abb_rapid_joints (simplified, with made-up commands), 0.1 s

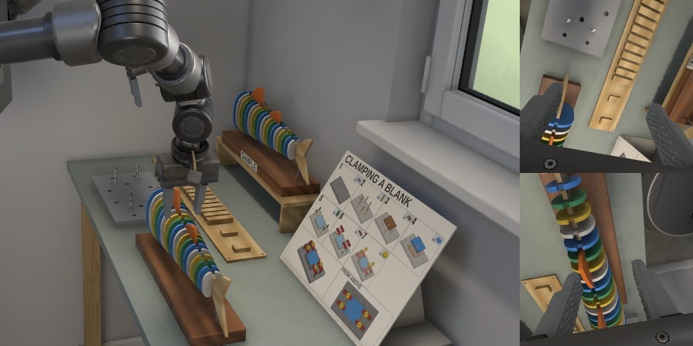R joints 107 12 -126 99 -42 17 -113, 507 -66 231, -8 22 -97, -93 -36 -1, 50. L joints 131 37 -130 136 -70 4 117, 428 324 345, 16 20 -97, 87 43 23, 84. Torso joints 834. Base. Camera 544 -1387 835, 8 93 -37, 100 -6 7
T_ROB_R: MoveAbsJ [106.8,12.1,-126.4,99.1,-42.4,16.5,-112.6], v10, fine, tool0;
T_ROB_R: g_MoveTo 50.3;
T_ROB_L: MoveAbsJ [130.9,36.5,-130.4,136.0,-70.0,3.7,116.7], v10, fine, tool0;
T_ROB_L: g_MoveTo 84.0;
Set_torso [834.4];
Set_base [0.0,0.0,0.0];

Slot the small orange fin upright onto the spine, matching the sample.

T_ROB_R: MoveAbsJ [110.5,19.4,-126.0,107.4,-46.3,15.2,-115.9], v400, fine, tool0;
T_ROB_L: MoveAbsJ [130.8,36.5,-130.4,136.0,-70.0,3.6,116.7], v10, fine, tool0;
